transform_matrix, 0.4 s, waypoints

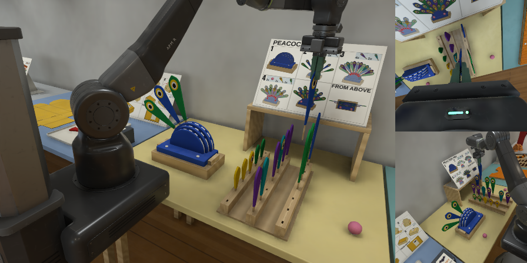R 605 -386 397, 0 0 -100, -21 -98 0, 3. Base. Camera -319 -504 557, 79 47 -40, 53 -85 3
matrix: 0.977 -0.213 0.003 0.605 -0.213 -0.977 -0.004 -0.386 0.003 0.003 -1.000 0.397; gripper: 0.003
base: 0.000 0.000 0.000

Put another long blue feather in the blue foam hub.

matrix: 0.828 -0.560 0.000 0.582 -0.560 -0.828 0.003 -0.303 -0.002 -0.002 -1.000 0.459; gripper: 0.000
